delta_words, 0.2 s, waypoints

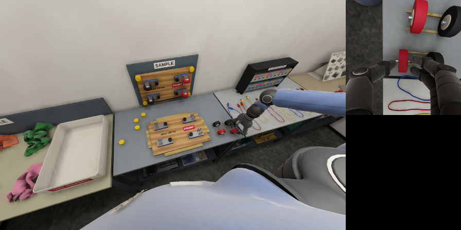R 496 793 468, -2 100 7, -31 -7 95, 34, tips 0 -29 176, 15 28 178, -15 28 178. Camera 857, 0 79 61, 100 1 0

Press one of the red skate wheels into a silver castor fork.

R right 0 close 8t500504500i500496500m500495500
